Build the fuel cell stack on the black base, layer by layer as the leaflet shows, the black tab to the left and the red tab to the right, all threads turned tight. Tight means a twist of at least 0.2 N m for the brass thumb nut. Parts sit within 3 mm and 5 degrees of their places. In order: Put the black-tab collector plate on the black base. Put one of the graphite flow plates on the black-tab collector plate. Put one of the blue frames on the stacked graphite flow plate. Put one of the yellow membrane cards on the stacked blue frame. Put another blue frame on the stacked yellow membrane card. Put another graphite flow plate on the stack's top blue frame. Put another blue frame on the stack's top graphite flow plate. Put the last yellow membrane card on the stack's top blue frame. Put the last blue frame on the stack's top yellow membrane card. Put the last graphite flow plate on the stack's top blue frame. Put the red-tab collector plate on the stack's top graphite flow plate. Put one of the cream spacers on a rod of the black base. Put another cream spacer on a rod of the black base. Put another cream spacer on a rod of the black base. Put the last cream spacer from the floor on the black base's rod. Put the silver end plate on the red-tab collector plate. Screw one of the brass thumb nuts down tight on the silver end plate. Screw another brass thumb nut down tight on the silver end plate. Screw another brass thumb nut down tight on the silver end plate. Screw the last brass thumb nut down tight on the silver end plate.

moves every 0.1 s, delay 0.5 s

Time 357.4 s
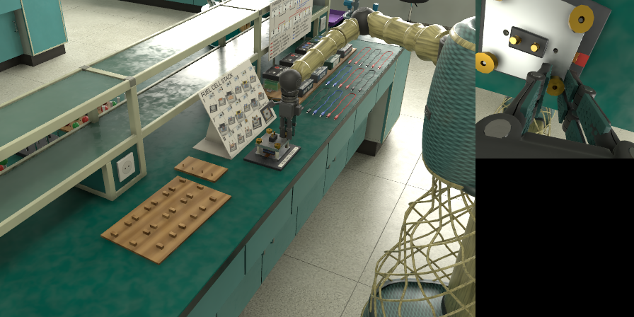C533 R550755695500600500552500585021e633665777

R500500500500550500500
R500500500500549500500e501504500
R500500500500549500500
R500500500500550500500
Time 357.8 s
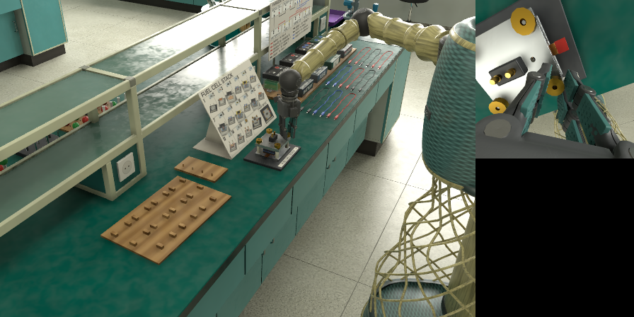C533 R550755695500600500597500526021e633666777

R500500500500550500500e501503500
R500500500500549500500
R500500500500549500500e500505499
R500500500501550500500
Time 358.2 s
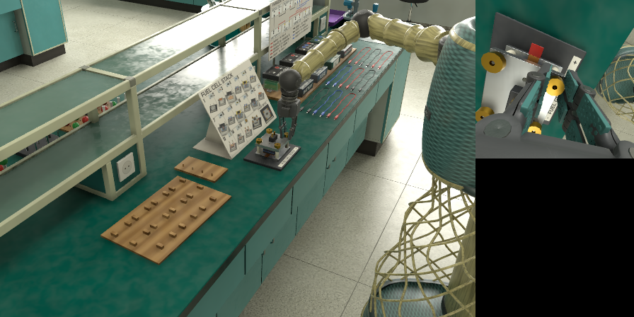C533 R550755695500600500588500452021e634668777

R500500500500549500500
R500500500500549500500e501503500
R500500500501550500500
R500500500500550500500e500505499
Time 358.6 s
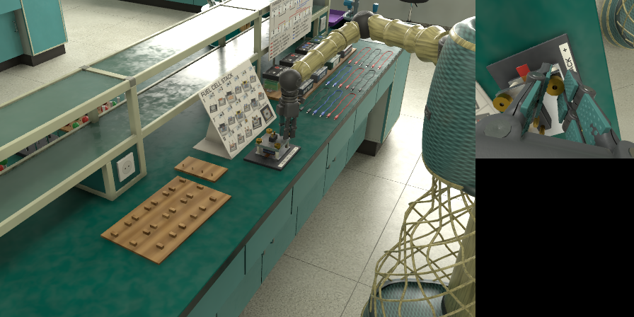C533 R550756695500600499530499405021e634669777

R500500500500549500500
R500500500500549500500
R500500500500549500500e500504499
R500500500501549500500
